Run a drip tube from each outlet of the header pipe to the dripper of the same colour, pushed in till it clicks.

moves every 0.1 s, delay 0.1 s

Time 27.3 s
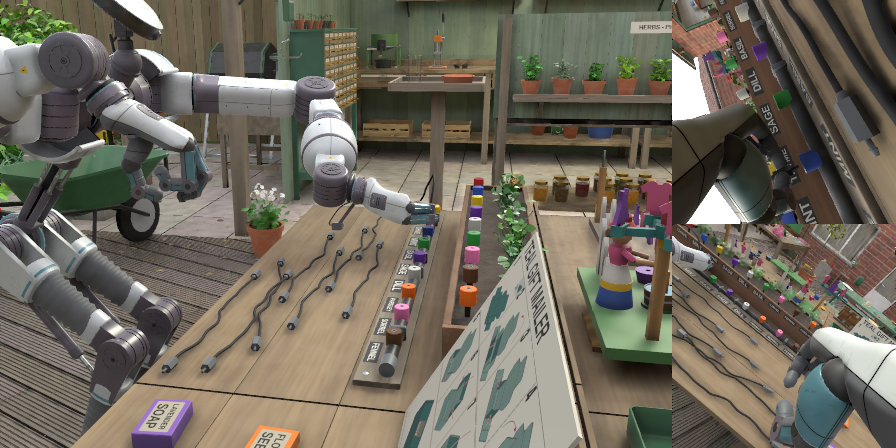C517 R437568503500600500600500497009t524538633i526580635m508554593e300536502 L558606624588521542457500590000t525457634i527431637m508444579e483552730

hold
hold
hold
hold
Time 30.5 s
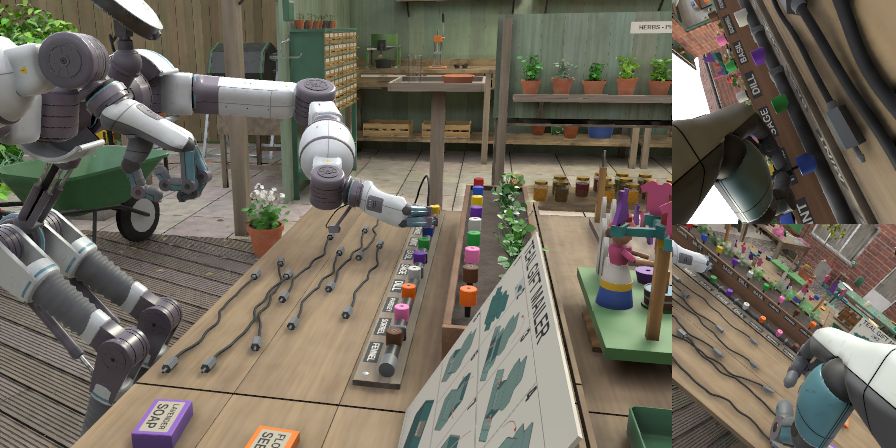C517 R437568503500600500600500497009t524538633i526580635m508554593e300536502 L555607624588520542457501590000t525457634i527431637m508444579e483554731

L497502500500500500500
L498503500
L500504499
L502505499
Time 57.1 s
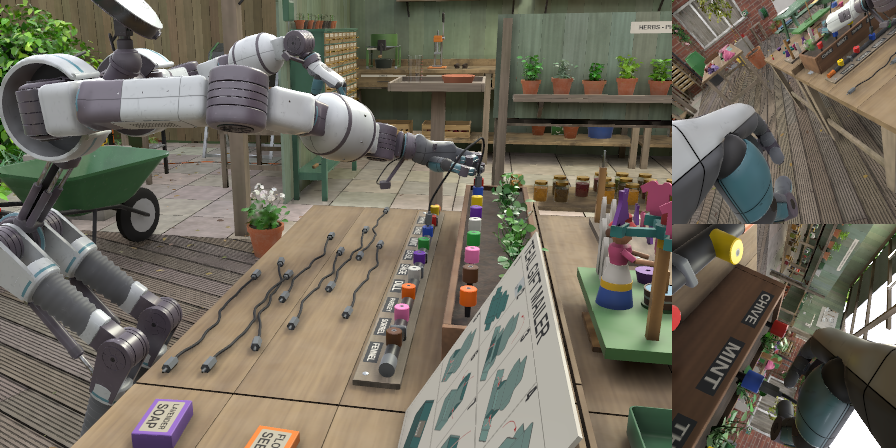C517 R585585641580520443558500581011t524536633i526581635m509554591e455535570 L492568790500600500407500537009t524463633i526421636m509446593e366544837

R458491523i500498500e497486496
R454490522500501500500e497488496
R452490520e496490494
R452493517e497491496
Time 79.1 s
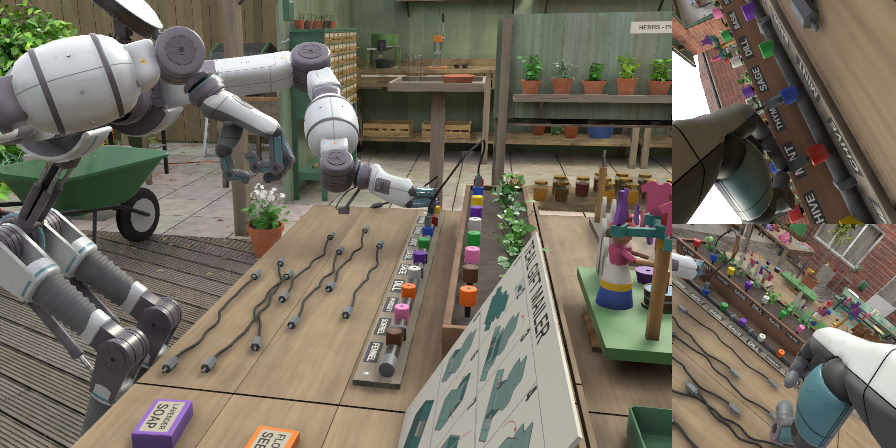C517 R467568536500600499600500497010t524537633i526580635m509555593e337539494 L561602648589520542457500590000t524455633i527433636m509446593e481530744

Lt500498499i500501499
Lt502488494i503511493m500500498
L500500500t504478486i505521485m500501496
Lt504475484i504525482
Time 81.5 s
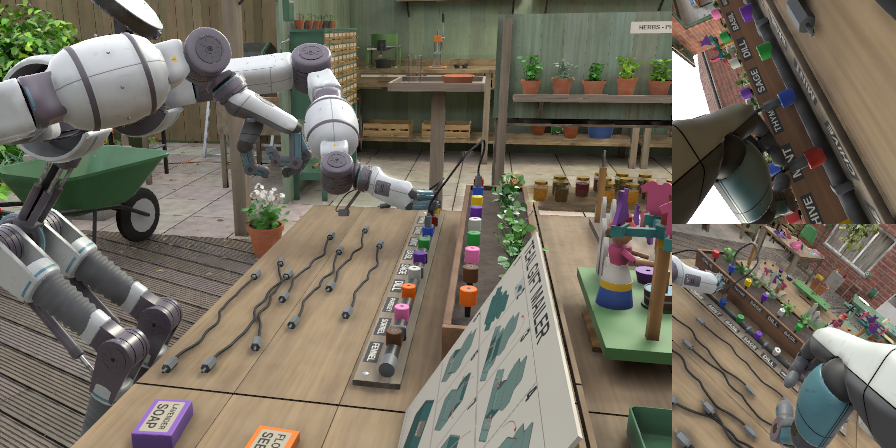C517 R476569554500600499600500505010t524537633i526580635m509555593e353538494 L561603647589520542457500590007t524461633i526423635m509445590e481530743

R526504555500490499500 L454485492t500499500i500501500e499490499
R526504555500489499500 L449475503499498503500e496482507
R526504554499489499500e551494513 L452466515497496506500e493474520
R525505555499488499500 L465458528496494509500e486470535
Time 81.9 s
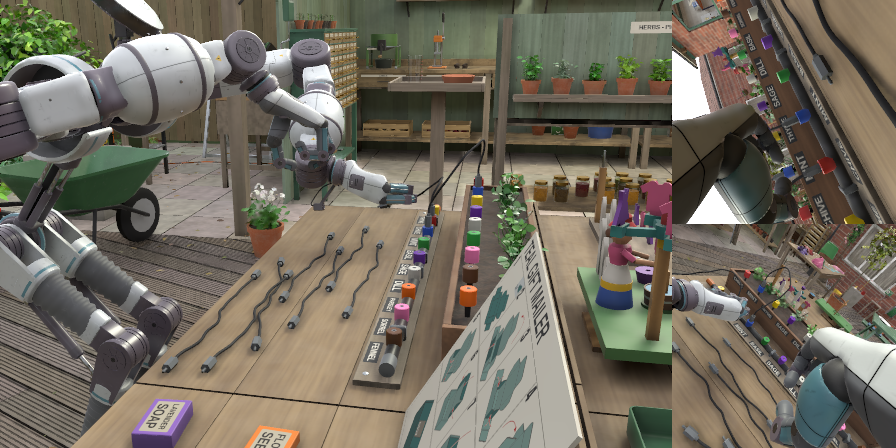C517 R488571580500600498598500521010t524537633i526580635m509555593e381535500 L540596645587523542456500590010t524463633i526420635m509446593e479523747

R526504555499488499500e551495519 L477453538495493510500e481469544
R526508555499488500500e550497521 L483462548494492512500e476476554
R527505555499487499500e550497524 L487469555493491512500e472482558
R525509554499487499500e548502526 L487482560493491513500e469494560
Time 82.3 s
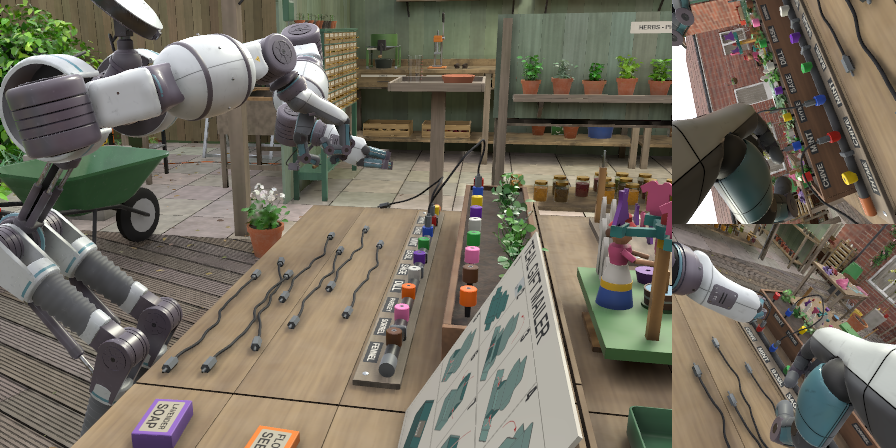C517 R498573604501600496592500538010t524537633i526580635m509555593e403533510 L529579662579540547448501586009t524463633i526420635m509446593e469513768

R526507554499487499500e547501528 L487484560492491513500e465498562
R526508554499487499500e545502531 L487487561491490514500e461503561
R525509554500487499500e544504533 L487489561490490514500e459518562
R525510553500487499500e541505534 L487490561489490514500
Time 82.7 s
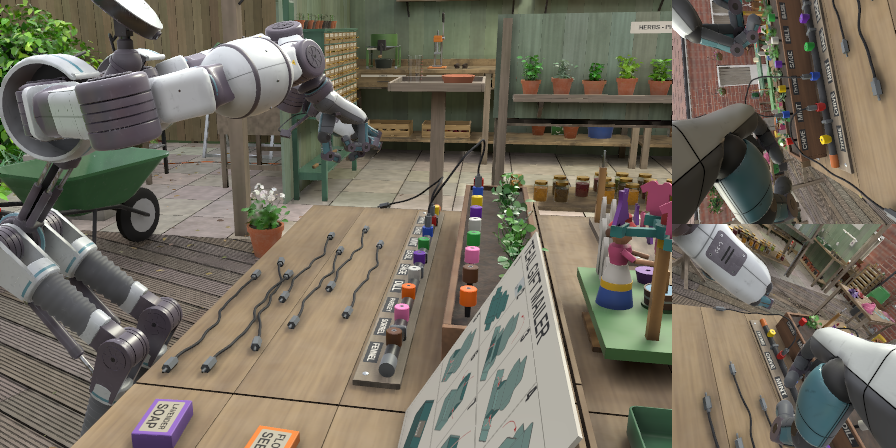C517 R509576628503600494583501556010t524537633i526580635m509555593e423534524 L522574687563559550438500578009t524463633i526420635m509446593e452516794

R526510553499487499500e541505538 L487492562489490514500
R526511553499488498500e539505539 L487492561488490513500e450527552
R525512553500488498500e536507540 L487493561487490513500e448531547
R525514553500488498500e534509542 L488495563487490512500
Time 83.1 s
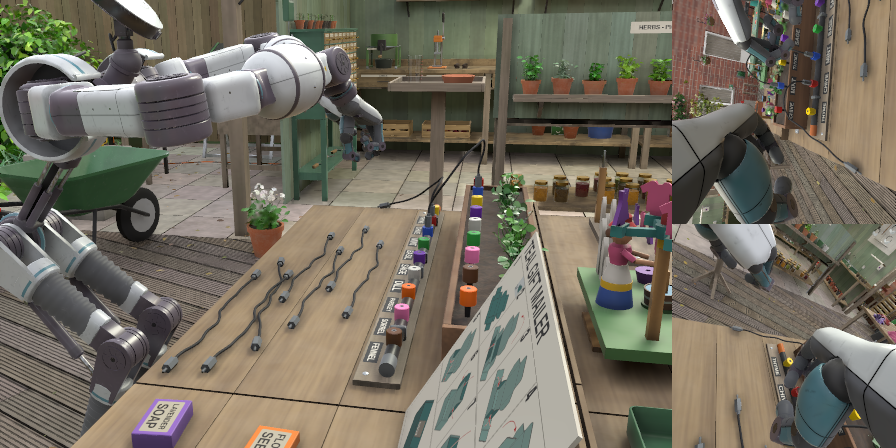C517 R519581651505600494571501570010t524537633i526580635m509555593e439536541 L515571713543578545427501569009t524463633i526420635m509446593e430526816

R525515552499489499500e532511544 L488494562487490511500
R525517552500490499500e530511546 L487495561487490511500
R525519552500490498500e527512547 L486495562487490511500
R524522550500491498500e524514547 L486496563487490510500
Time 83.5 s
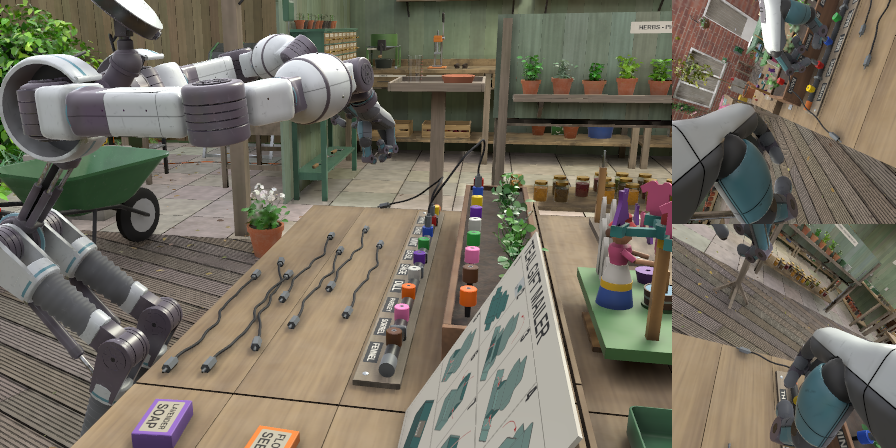C517 R528586671507600494560501580010t524537633i526580635m509555593e449539556 L508570736527590535420501559009t524463633i526420635m509446593e411534827

R524525549500491498500e522516549 L486496563488491509500
R523530546500492499500e519519549 L486497563488492508500
R521534543500493498500e515521546 L486497563488492508500
R517535534500496498500 L486498564489492507500e456516508
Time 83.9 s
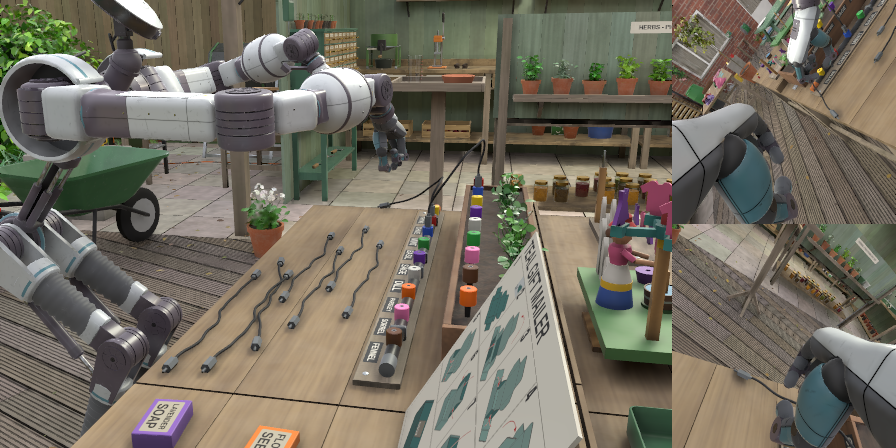C517 R538597692508599495549501587010t524537633i526580635m509555593e458546578 L501569762511598519412501548009t524463633i526420635m509446593e388545835

R512533524500498499500 L486498562490493506500e460513505
R508524514 L486498555492495504500e466508503
R505515508 L489498545494496503500e473505502
R502508503 L492499531497497502500
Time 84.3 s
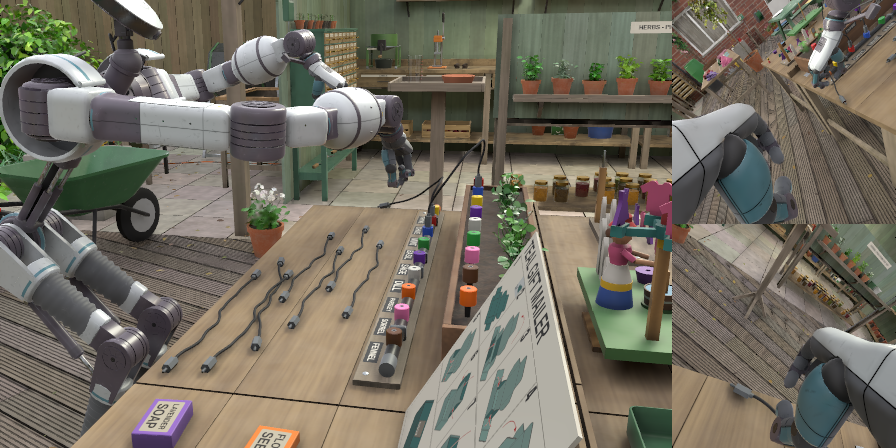C517 R543611705509599495545501589010t524537633i526580635m509555593e461554593 L493568789502600502408501539009t524463633i526420635m509446593e368552837

L495499518499499502500
L498500508500500501500
hold
hold
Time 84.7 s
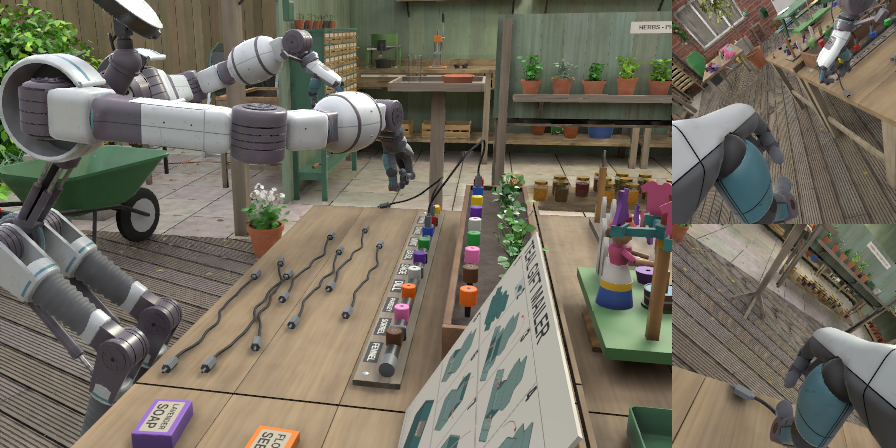C517 R544612705510599495545500589010t524537633i526580635m509555593e461554593 L490568796500600500407500538009t524463633i526420635m509446593e365552837

L500500500
Rt500497500i500502500
R495504502500502500500
R489509505500505500500t500498500
R484516508501509501500
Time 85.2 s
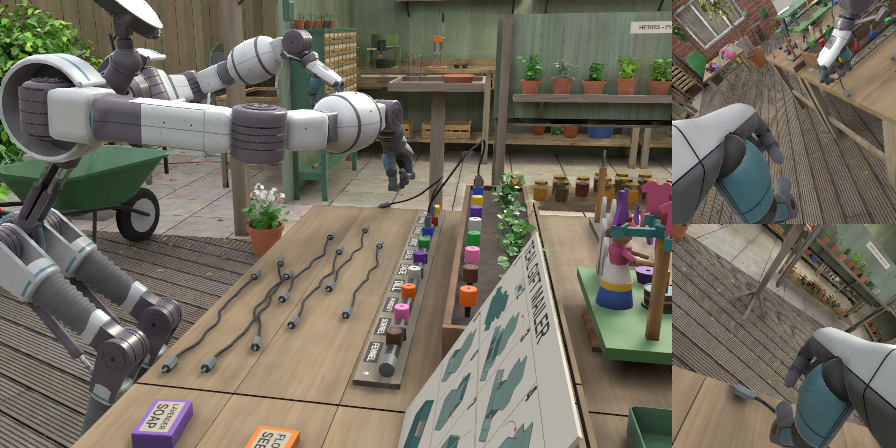C517 R542613706510599495547500588013t524535633i526581635m509555593e461555592 L490568796500600500407500538009t524463633i526420635m509446593e365552837

R482519510501512501500
R484522508501510501500
R488521506501507501500
R493517503e500505500
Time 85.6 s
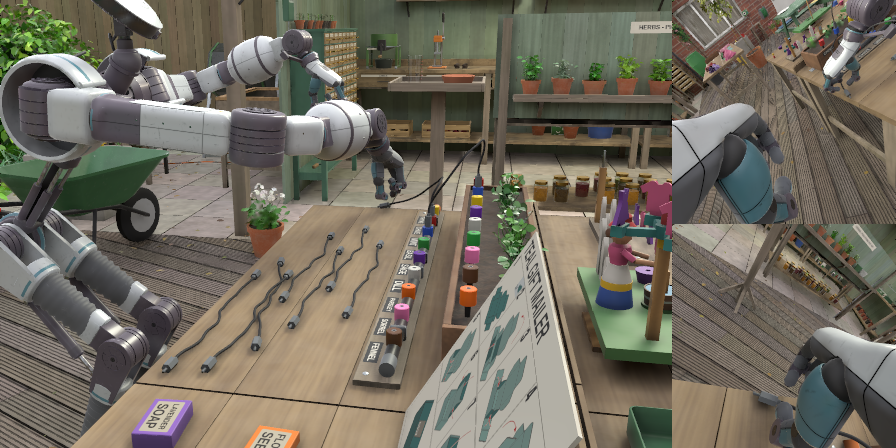C517 R536620709508600495558500581013t524535633i526582635m509555593e461557591 L490568796500600500407500538009t524463633i526420635m509446593e365552837

R497511501
R500504500
hold
hold
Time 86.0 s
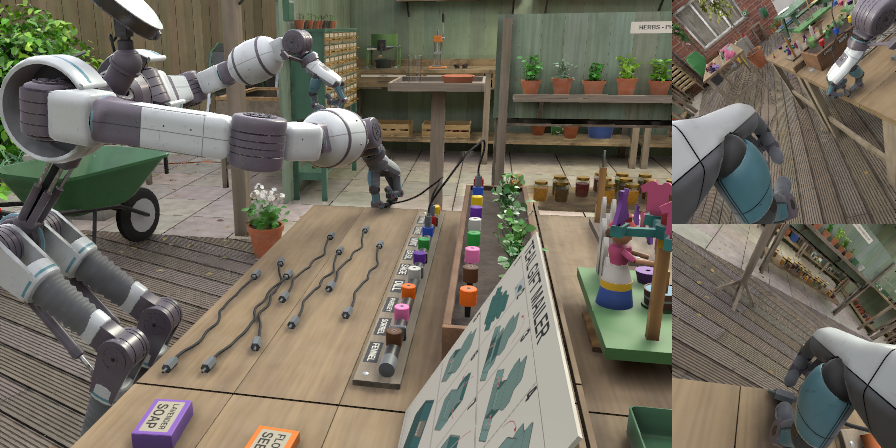C517 R534625710507600495561500579013t524535633i526582635m509555593e461559591 L491568796500600500407500538009t524463633i526420635m509446593e366553837

Rt500502500i500498500
Rt500505500i500495500
hold
Ri501495500
Ri501495500
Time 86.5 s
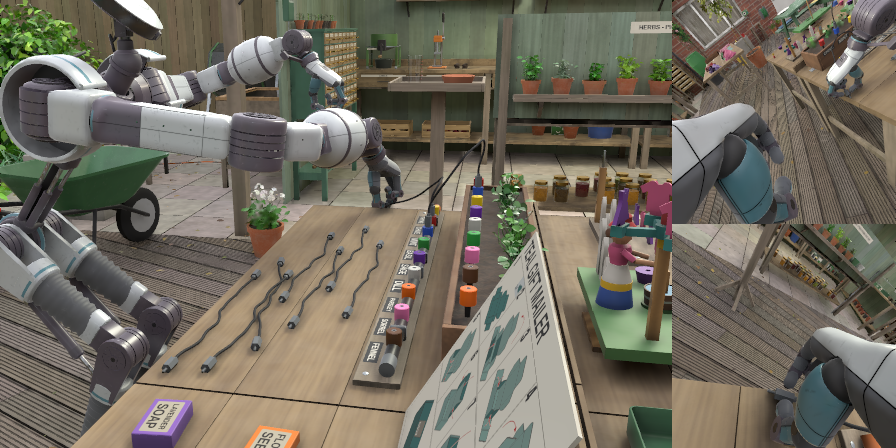C517 R534625710507600495561500580006t524539633i526577635m509555593e461559591 L490568796500600500407500538009t524463633i526420635m509446593e366553837

Rt500501500i501495500
Rt500503500i500495500
Rt500504500i500495500
Rt500501500i500499500
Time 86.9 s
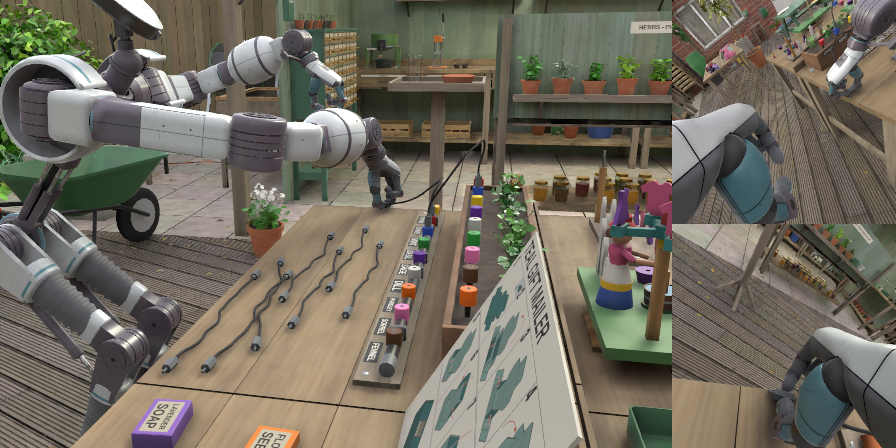C517 R534625710507600495561500580002t524541634i527572636m509555593e461559591 L490568796500600500407500538009t524463633i526420635m509446593e366553837

Rt500501499i500499499m500500499
Rt501502498i501497498m500499496
hold
Rt501504498i501496498m500500496
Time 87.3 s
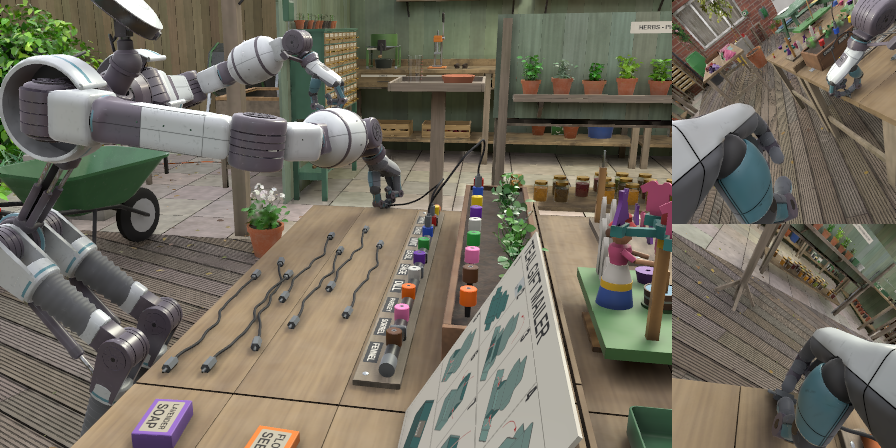C517 R534625710507600495561500580000t524542633i527570636m509554590e461559591 L490568796500600500407500538009t524463633i526420635m509446593e366553837

Rt500504499m500500496
Rm500500496
Rt500506498i501494497m500500496
Ri501493497m500501498
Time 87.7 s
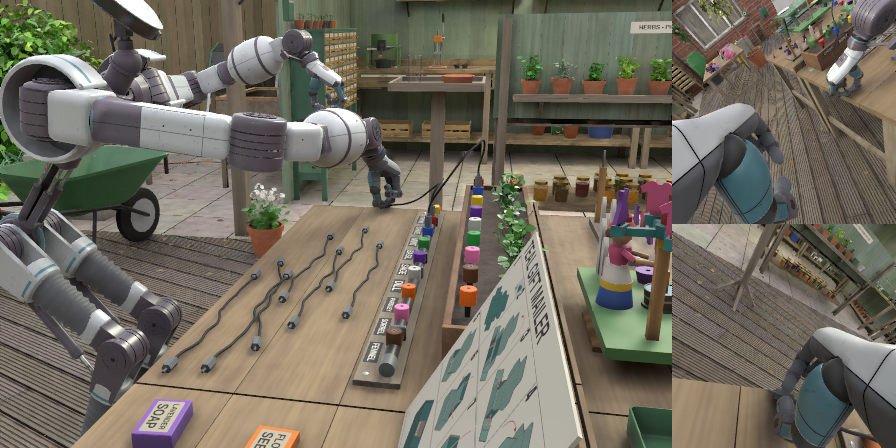C517 R534625710507600495561500580000t525542633i527570636m509554585e461559591 L490568796500600500407500538009t524463633i526420635m509446593e366553837

Rt500507497m500500501
R500498500i501492496
R500494500t500508497i501491496m500500502
R500489500i502491495
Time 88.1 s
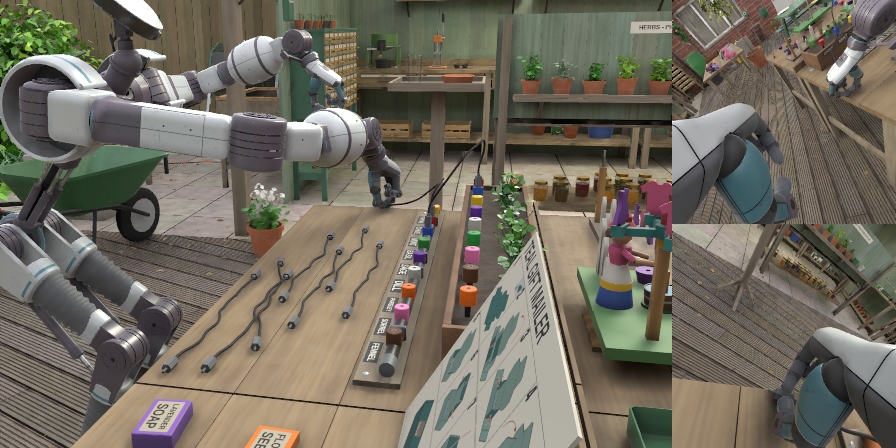C517 R534625710507600495561500580000t524542633i527570636m509554585e461559591 L490568796500600500407500538009t524463633i526420635m509446593e366553837

R500485500t501509496
R500484500t501510496i502490494
R500485500
R500488500t501511495i502489493
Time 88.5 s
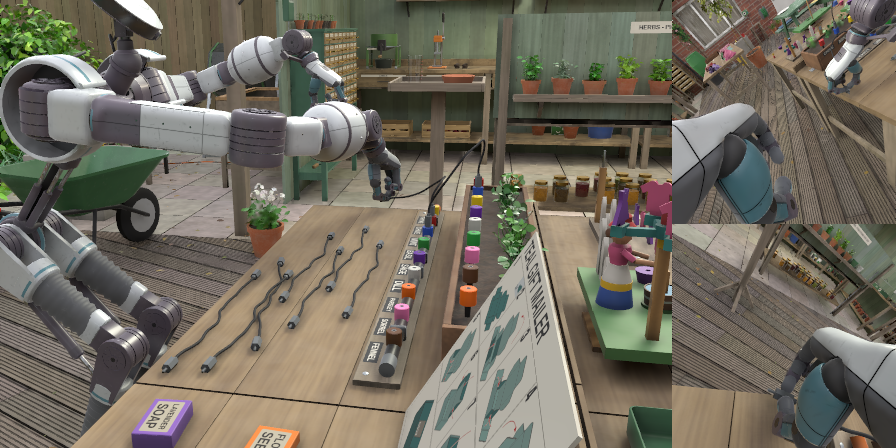C517 R534619710507600495561500580000t524543633i527570636m509555586e461555590 L490568796500600500407500538009t524463633i526420635m509446593e366553837

R500492500
Rt501512495i502488493
hold
Rt502513494i503487492m500500499
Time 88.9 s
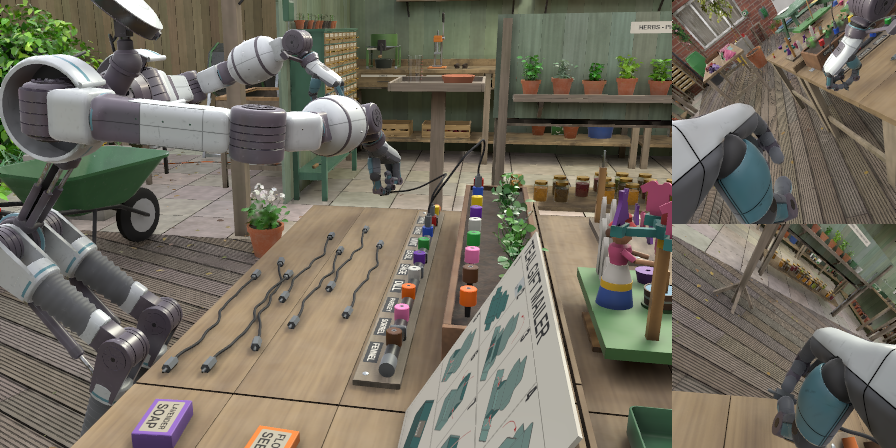C517 R534616710507600495561500580000t524543633i527570636m509555586e461554590 L490568796500600500407500538009t524463633i526420635m509446593e366553837

hold
R500499499i503486491
R501493497t501514493i502485490
R501485495499500499500e500487496
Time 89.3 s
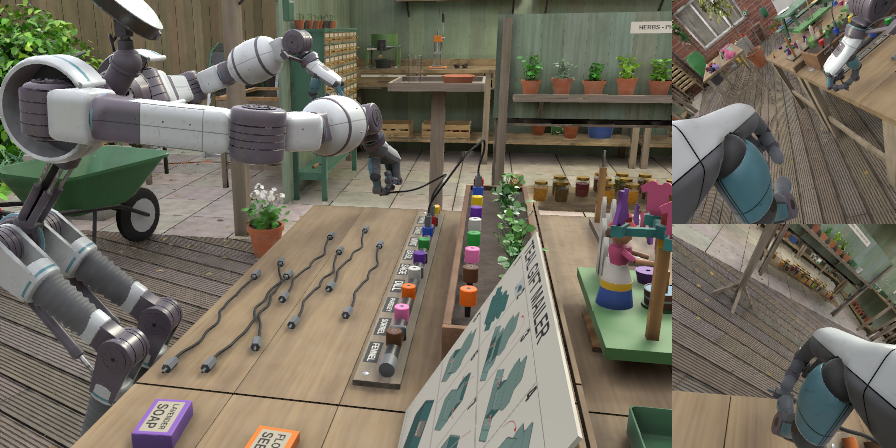C517 R534616709507600495561500580000t525543633i528570636m509555585e461554590 L490568796500600500407500538009t524463633i526420635m509446593e366553837

R501473491496500496500e500476494 L500500500
R501463487493500491500t501515493i501484490m500500499e499468491
R501460486489500487500e498463492
R501462487486499484500t501516492i501483489e498461497
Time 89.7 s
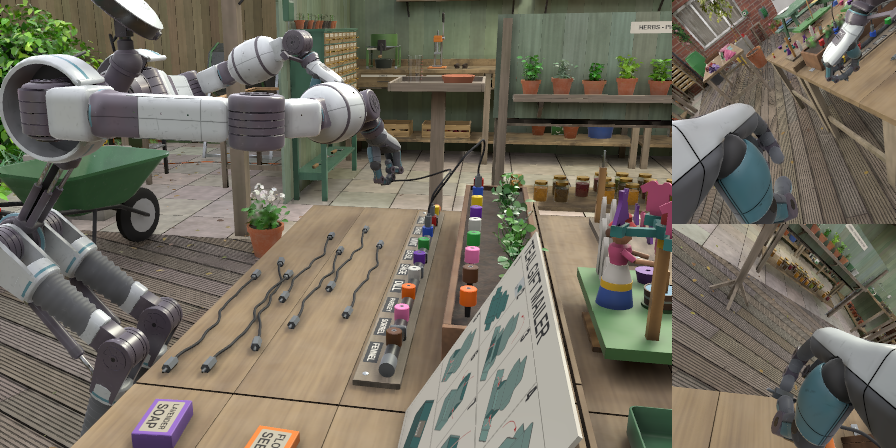C517 R535603705516598488561500580000t525543633i530570636m509555585e461542587 L491568796500600500407500538009t524463633i526420635m509446593e366553837

R502467487485499482500e498463500
R504470487484499481500t502517491i502482488m500500499
R505474486484499481500
R507476485484499481500t503518490i504481487
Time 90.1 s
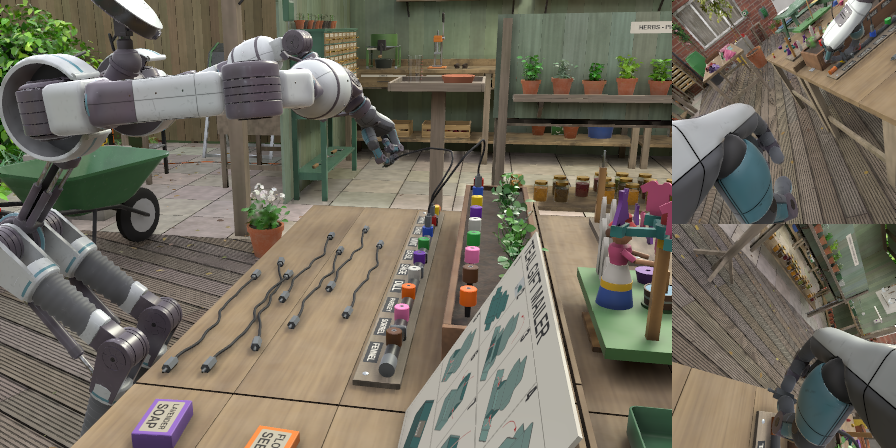C517 R537590699539587471560500580000t524543633i528570636m509555584e460530587 L490568796500600500407500538009t524463633i526420635m509446593e366552837

R510481483484500481500e497476504
R514485481484500481500t502519490i504480487m500500499e498480504
R519491480484499481500e499488504
R523496479484499481500t503520489i505479486e500494504
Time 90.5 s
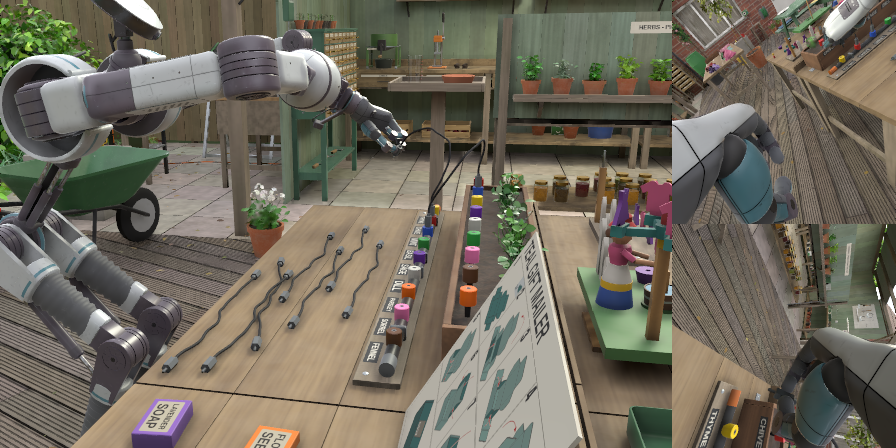C517 R544580690564561453559501581000t525543633i527570636m509555583e459520588 L490568796500600500407500538009t524463633i526420635m509446593e366553837

R528498479485499481500e502499507
R531501479486500481500t502521488i504478485m500501499e503503507
R537503478488500484500e502508505
R543503477490499489500t503522487i505477484e503509505
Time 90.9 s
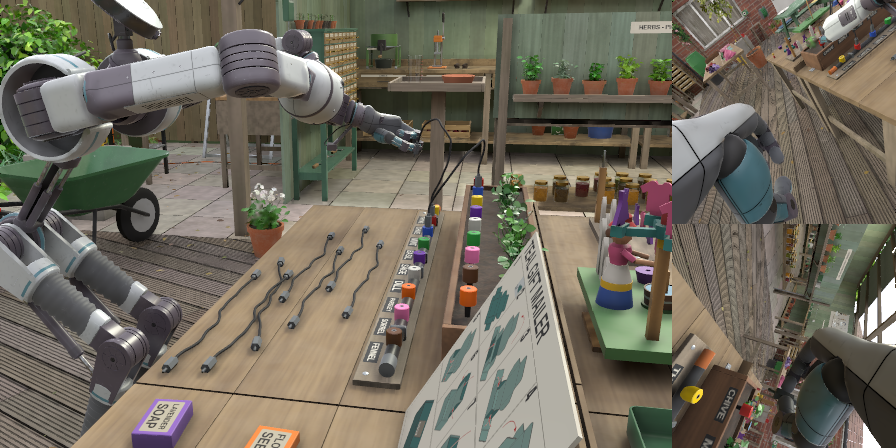C517 R557578681577530444559501581000t525543633i527570636m509555582e459521591 L490568796500600500407500538009t524463633i526420635m509446593e365553837

R547503475495499494500e503510503
R548504476e502512500
R547506477t503524487i505476483m500500499e503513503
R544509479500500500500e503516505
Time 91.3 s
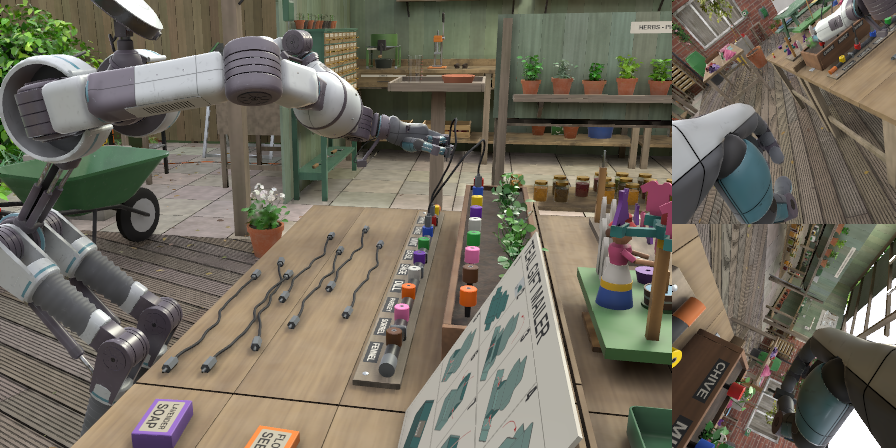C517 R575578672579520442559502581000t525543633i528570636m509556582e460524591 L491568796500600500407500538009t524463633i526420635m509446593e366553837

R535512483t503525486i505475482e503517505
R526515488e502516504
R515514493t504525485i506474481m500500499e502512504
R507510497
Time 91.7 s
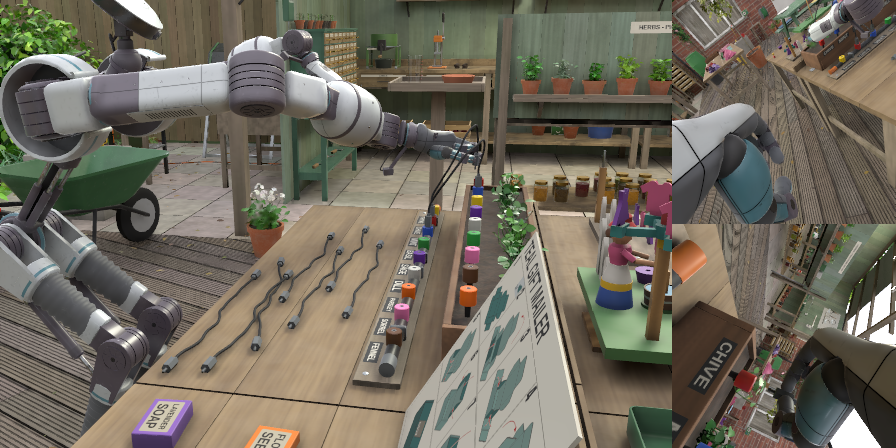C517 R590583665579520442559502581000t525543634i528570636m509556581e461530594 L491568796500600500407500538009t524463633i526420635m509446593e366553837

R502505499t504526484i506474480
hold
R500500500t504527483i507473479m500500499
hold
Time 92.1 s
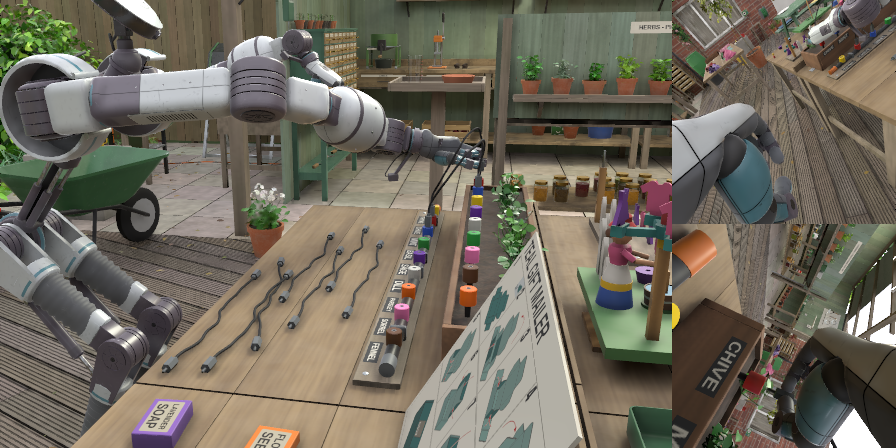C517 R592586664579520442559502581000t524543634i527570636m509556579e462533595 L491568796500600500407500538009t524463633i526420635m509446593e365552837

R500501500t504528483i507472478
R501504500
R501506500
R500506501
R499504501
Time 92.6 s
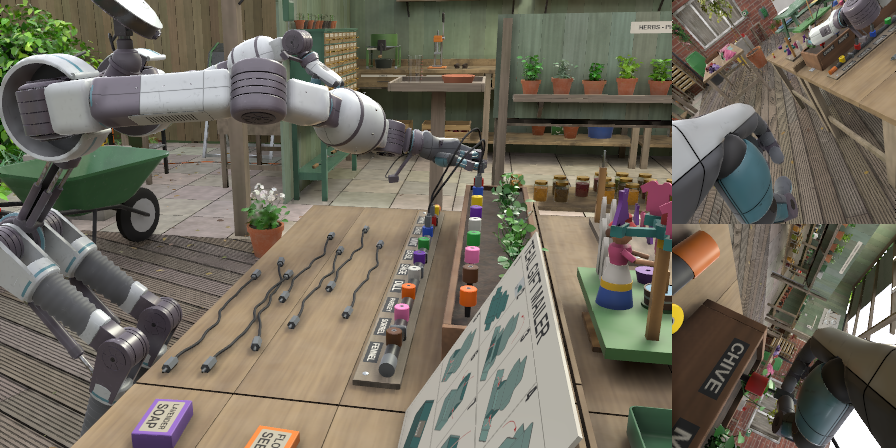C517 R593587664579520442559502581000t525544634i527570636m509556579e462534595 L490568796500600500407500538009t524463633i526420635m509446593e365552837

R497502500
R495502500
R494503500
R495502501
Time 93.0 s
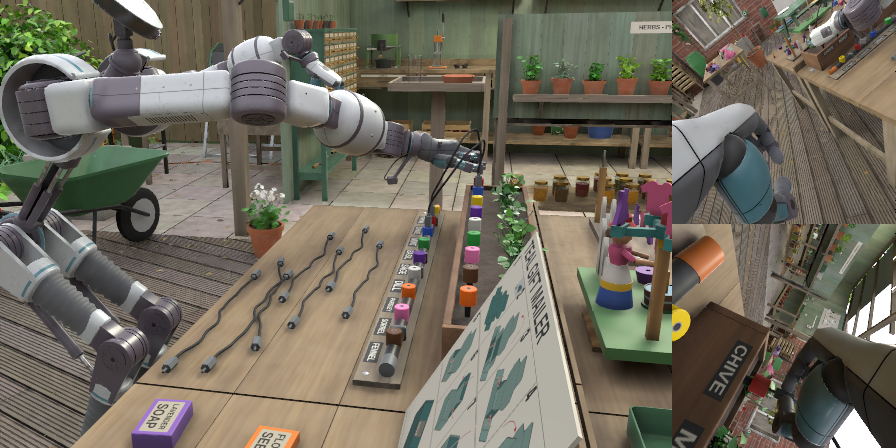C517 R591588664579520442559502581000t525544634i527570636m509556579e462534594 L490568796500600500407500538009t524463633i526420635m509446593e365552837

R497503501
R499503501
R501504501
R502505500
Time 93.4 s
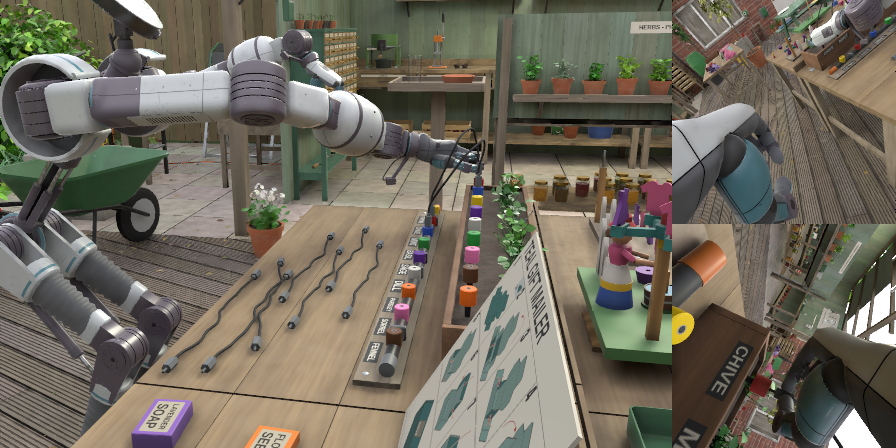C517 R591588664579520442559501581000t525544634i527570636m509556579e462534594 L490568796500600500407500538009t524463633i526420635m509446593e365552837

R502505500
R501506500
R501507500
R501507500
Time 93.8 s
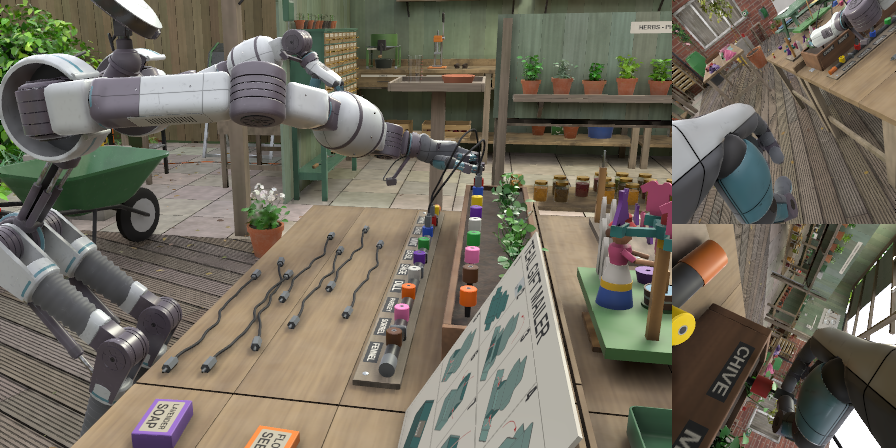C517 R591589665579520442559502581000t524544634i527570636m509556579e462535595 L490568796500600500407500538009t524463633i526420635m509446593e365552837

hold
R501506500
hold
hold
R500504500t502515492i504484490
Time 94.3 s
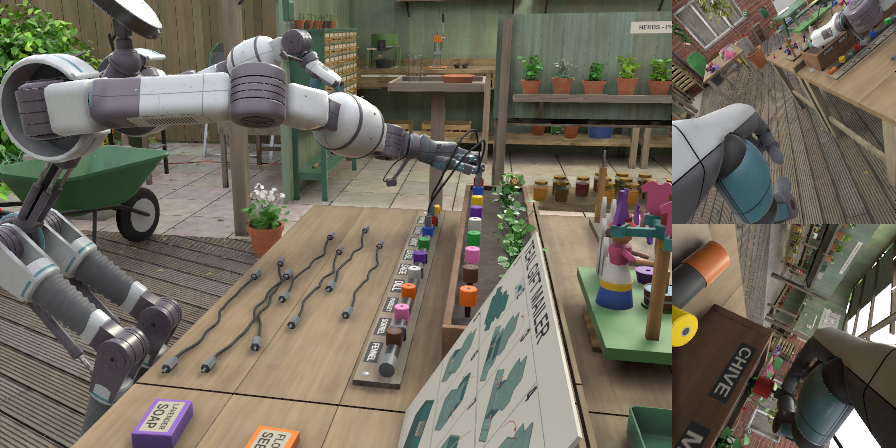C517 R591589665579520442559502581000t524544634i527570636m509556579e462536595 L490568796500600500407500538009t524463633i526420635m509446593e365552837

R500503500t501500500i500499500
R500502499t500499500i500501500
R500499499t500499500
R500492499t500499500i500501500e499492499
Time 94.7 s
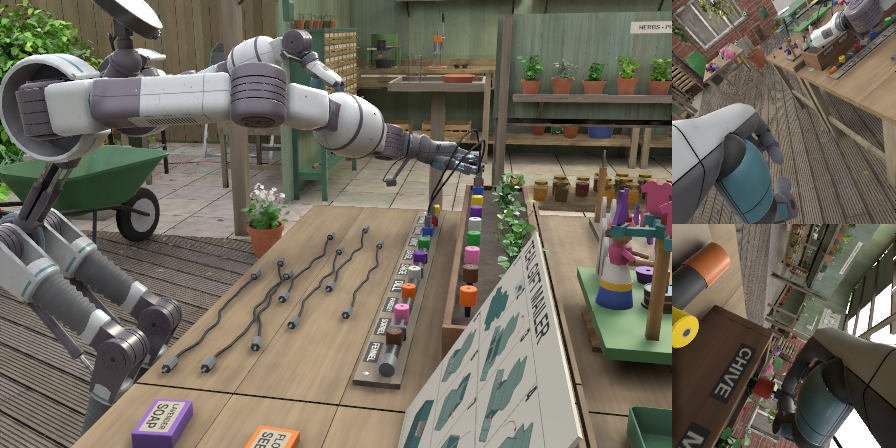C517 R591590664579520442559502581000t524543634i527571637m509556579e462535594 L490568797500600500407500538009t524463633i526420635m509446593e365552837

R501486499501500499500t500498500i500501500e498488498
R502485498t500495499i499505499m500500501
R503489497t500495500i499507499m500499506
R503494497t500497500i500505499m500500507
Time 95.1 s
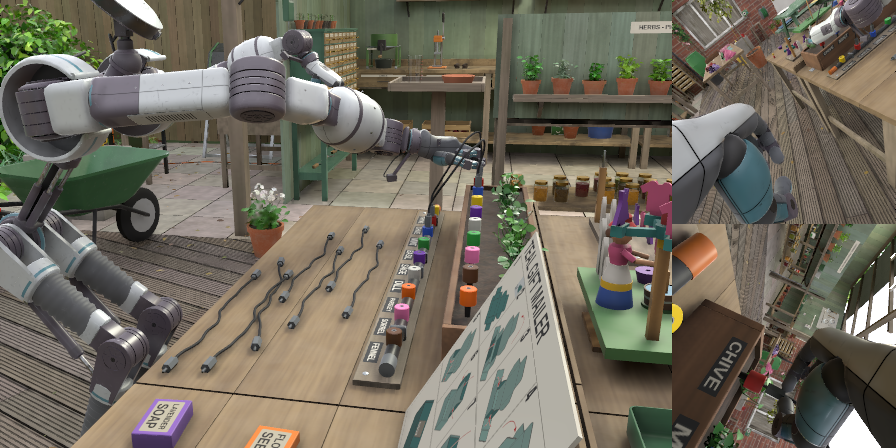C517 R591585664579520442559501581003t524541634i527573636m509556579e462532594 L490568796500600500407500538009t524463633i526420635m509446593e366553837

Rt500500499m500500507
Rt500501500m499500507
Rt500504500i500498500m499499507
Rt500506500i500495500
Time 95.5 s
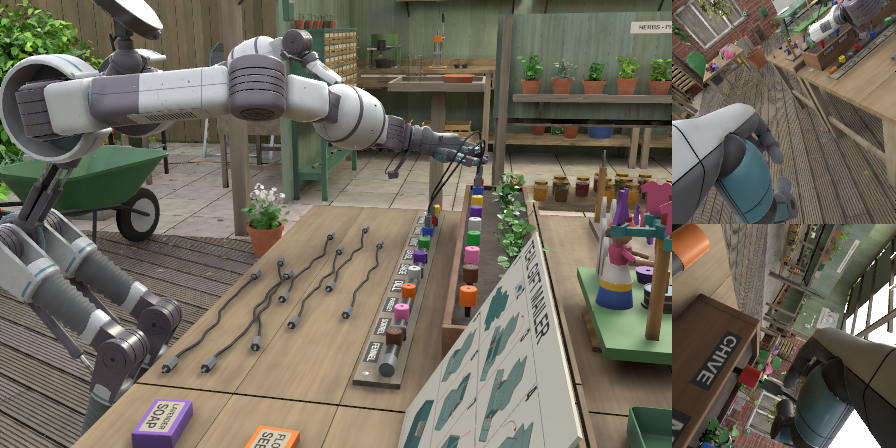C517 R592584663579520442559501581008t524539633i527578636m509555590e461531593 L491568796500600500407500538009t524463633i526420635m509446593e366553837

Ri500495500m500500502
R500500500i501495500
Rt500502500i501495500
Rt500502500i501495500
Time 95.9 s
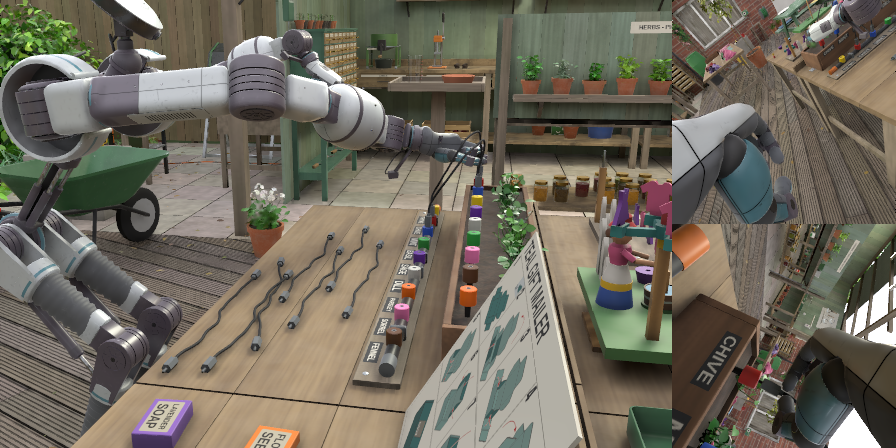C517 R592584663579520442559501581000t524544633i527573636m508554593e461531593 L491568796500600500407500538009t524463633i526420635m509446593e366553837

Rt500503500i500495500
Rt500504500i500495499
Rt500504500i501494499
R501503500t500505500
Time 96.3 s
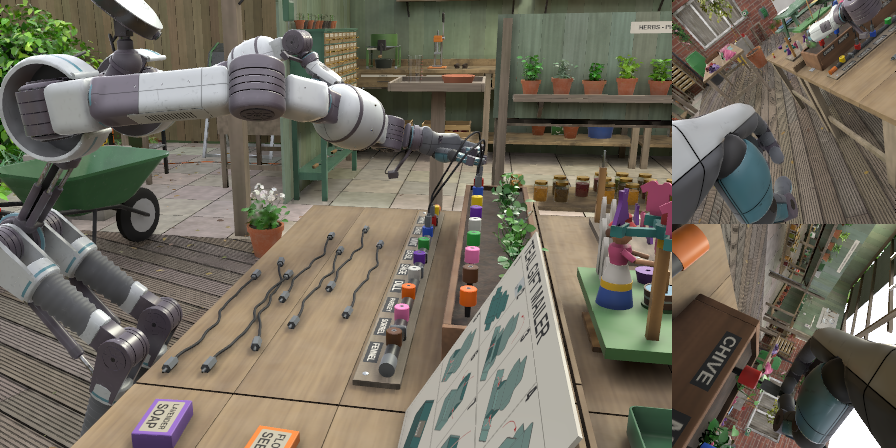C517 R592583663579520442559501581000t524547634i527568636m508554593e461531594 L490568796500600500407500538009t524463633i526420635m509446593e366553837

R501506499t500500499i500498499
R501509499t502512494i502488493m500500498
R501512499t504523486i505478485m500499496
R502514499t506530480i507472478
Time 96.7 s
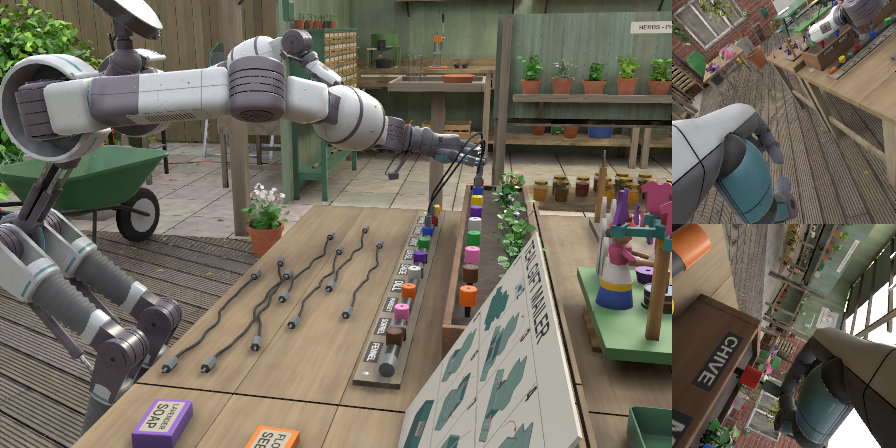C517 R593584663579520442559500581000t524549633i528566636m508554592e462533594 L490568796500600500407500538009t524463633i526420635m509446593e366552837

R502517498m500500496
R502518498m500500496
R501519499500499501500m500500496
Rm500500496
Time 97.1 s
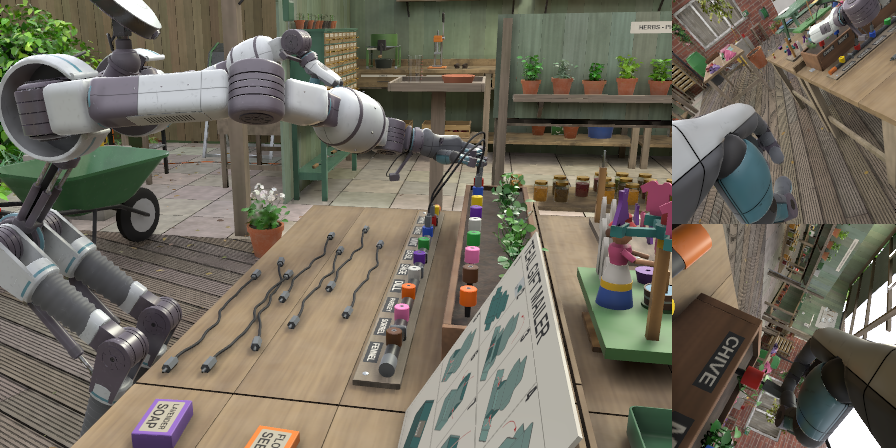C517 R593585663579520442559499581000t524551633i528565635m508554586e462534594 L490567797501600500407501538009t524463633i526420635m509446593e365553837

Rm500500496
Rm500500496
Rm500500497
Rm500501497
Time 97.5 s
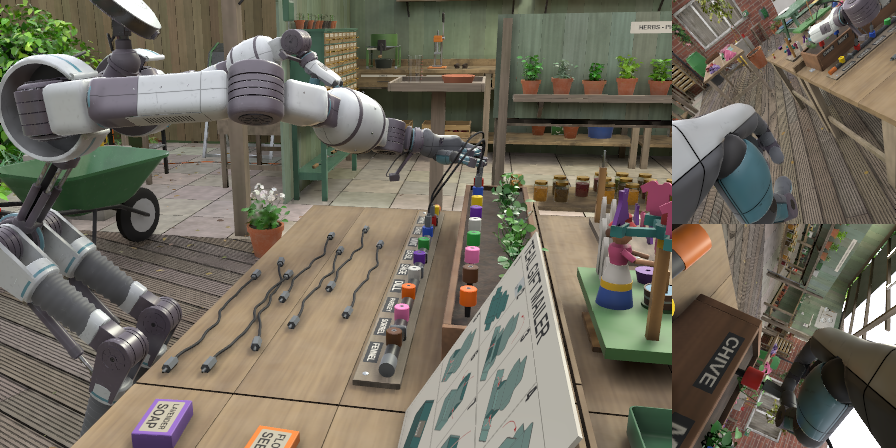C517 R593585663579520443559499581000t524551633i528566635m509554581e462534594 L490567797501600500407501538009t524463633i526420635m509446593e366553837

hold
Rm500502499
Rm500501499
R500519500
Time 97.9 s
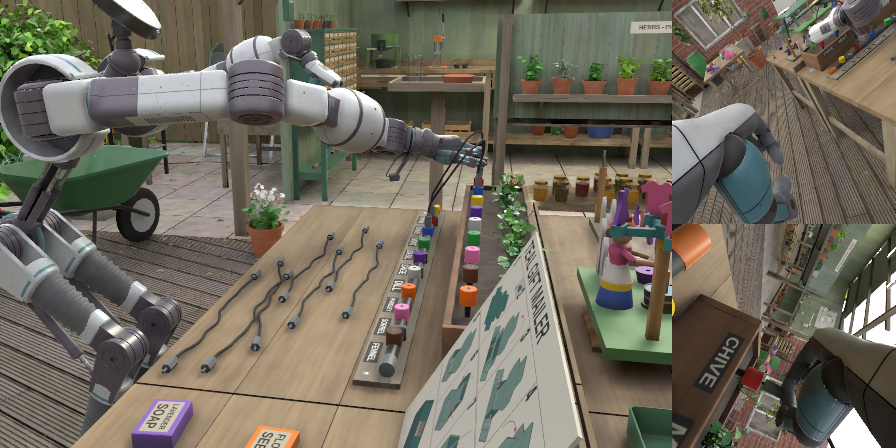C517 R593585663579520443559499581000t524551632i528566635m509556579e462534593 L490567797501600500407501538009t524463633i526420635m509446593e366553837

hold
R500519500
R500516499
R500517500
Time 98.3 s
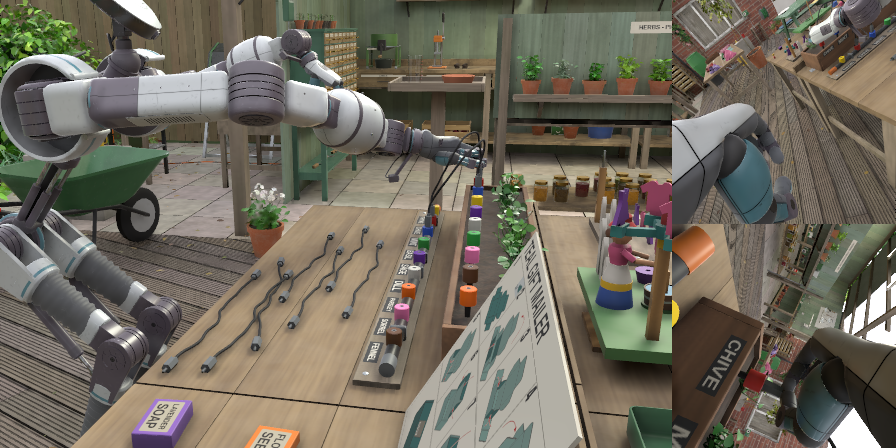C517 R592586663580520443559499581000t524551632i528566636m509556578e462535594 L490567797501600500407500538009t524463633i526420635m509446593e366553837

hold
hold
hold
R500508500t506525482i507473479e500497501
